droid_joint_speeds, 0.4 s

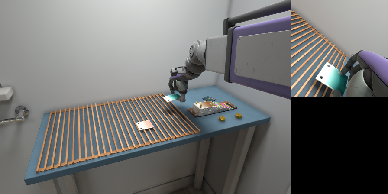R joints 13 78 90 12 -42 -20, 705 -110 70, 0 1 -100, 100 0 0, 18, tips 17 22 105, 17 75 105, 7 35 82, -8 31 74, -18 32 67. Torso joints 692. Base. Camera 147 208 396, 84 -29 -45, -33 -94 -1

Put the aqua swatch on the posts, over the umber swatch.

[0.41, 0.00, 0.012, 0.32, -0.12, -0.56, 0.82, 0.000, 0.000, 0.000, 0.000, 0.000, 0.000, 0.000, 0.000, 0.000, 0.000, 0.000, 0.000, 0.000, 0.000, 0.000, 0.000, 0.000, 0.000, 0.000]
